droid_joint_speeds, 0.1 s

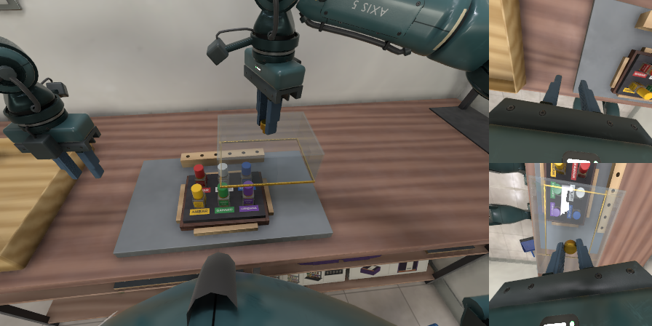R joints 103 28 -84 95 -77 100 140, 446 -86 239, -1 1 -100, 95 32 -1, 23. L joints 94 61 -86 110 -86 96 -134, 430 278 160, 1 0 -100, -6 -100 0, 34. Torso joints 346. Base. Camera 110 -8 476, 70 -7 -71, -10 -99 0

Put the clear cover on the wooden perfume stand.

[0.02, -0.63, 0.00, -0.26, 0.02, -0.08, 0.37, 1.00, 0.00, 0.00, 0.00, 0.00, 0.00, 0.00, 0.00, 0.69, 0.000, 0.000, 0.000, 0.00]
